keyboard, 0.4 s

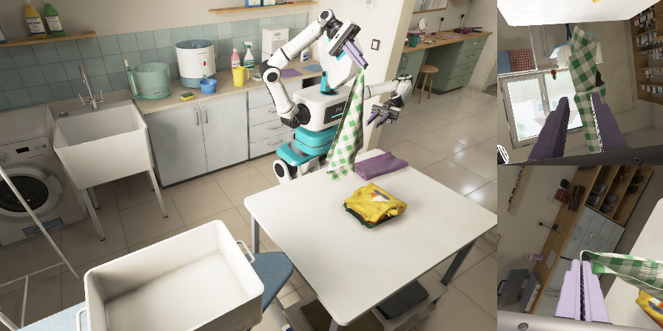R 403 309 1058, 38 45 -81, -47 84 26, 2. L 573 644 1242, -70 13 -71, 71 1 -70, 31. Base. Camera 952, -1 57 82, 100 3 0

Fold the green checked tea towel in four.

R> d2 r1 s17 x1 L> a33 r11 s30 q9 z5
